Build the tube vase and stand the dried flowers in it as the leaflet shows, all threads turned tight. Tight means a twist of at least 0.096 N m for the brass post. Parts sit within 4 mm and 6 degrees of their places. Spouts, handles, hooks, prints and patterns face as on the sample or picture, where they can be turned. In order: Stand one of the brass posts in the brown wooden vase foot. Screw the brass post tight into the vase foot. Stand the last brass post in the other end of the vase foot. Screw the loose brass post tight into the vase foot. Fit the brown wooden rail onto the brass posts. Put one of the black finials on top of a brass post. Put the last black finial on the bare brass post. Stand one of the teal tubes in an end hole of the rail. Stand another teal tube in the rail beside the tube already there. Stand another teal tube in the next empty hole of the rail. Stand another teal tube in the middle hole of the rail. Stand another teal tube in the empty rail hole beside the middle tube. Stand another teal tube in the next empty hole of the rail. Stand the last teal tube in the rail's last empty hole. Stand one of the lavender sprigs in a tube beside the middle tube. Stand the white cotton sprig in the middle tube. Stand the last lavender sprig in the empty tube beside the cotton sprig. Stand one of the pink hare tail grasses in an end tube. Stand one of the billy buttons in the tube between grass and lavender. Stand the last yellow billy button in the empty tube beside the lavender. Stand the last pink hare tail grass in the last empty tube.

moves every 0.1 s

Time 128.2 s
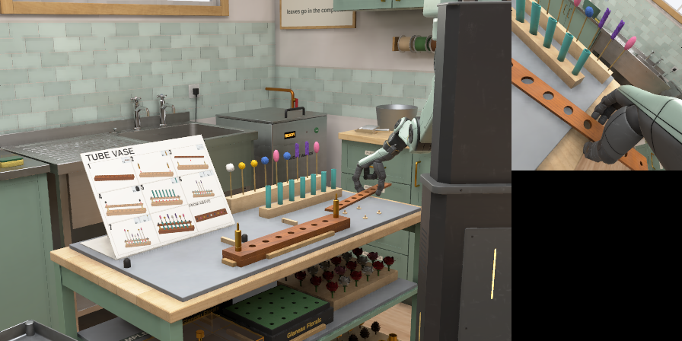C513 R602643797499600500419500558046t520523649i531588650m508588650r487548580e625576699

Rt500504500i500495500m500495500
Rt500504500i500495500m500495500
Rt500504500i500495500m500495500
Rt500505500i500495500m500495500
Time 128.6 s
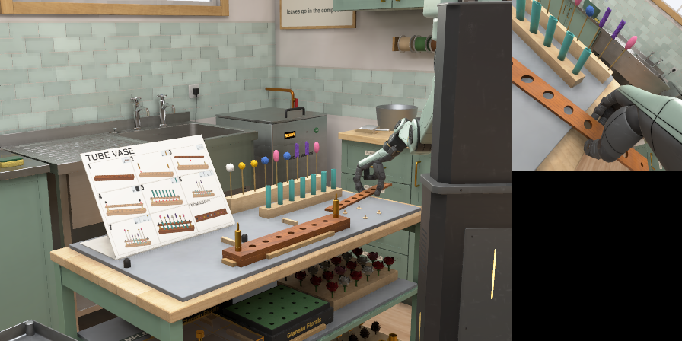C513 R602644797499600501419499558038t520526649i531583650m508583650r487548580e625576699

Rt500501500i500499500m500499500
Rt500508498i500497499m500497499r500500499
R500498500t501516496i499493498m500494497r500500496
R500487500t502522494i499490497m499491496
R499473499t502520495r500500496
